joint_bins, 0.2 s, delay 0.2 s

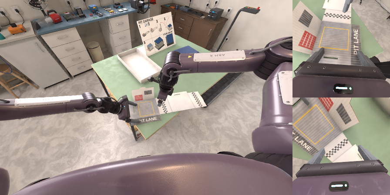R joints 101 38 -112 108 -70 -9 97, 492 -157 928, 22 -3 -97, 86 -47 21, 110. L joints 86 45 -122 108 -16 8 63, 432 13 868, 6 -72 -69, -100 -9 0, 110. Torso joints 748. Base. Camera 126 -9 1449, 58 -7 -81, -13 -99 0

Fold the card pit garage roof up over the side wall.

128 134 123 114 132 139 136 255 128 128 128 128 128 128 128 255 128 128 128 128
